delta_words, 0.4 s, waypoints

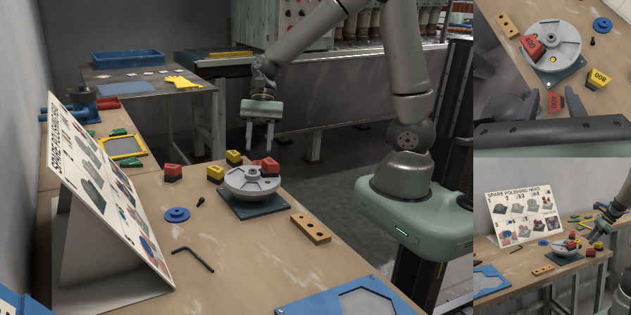R 60 379 911, -9 81 -58, -99 -3 11, 42. Base. Camera 471, 0 41 91, 100 -1 0

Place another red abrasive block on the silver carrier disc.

R left 2 down 28 away 9 tipnear 6 cw 2 tipright 1 B500500500
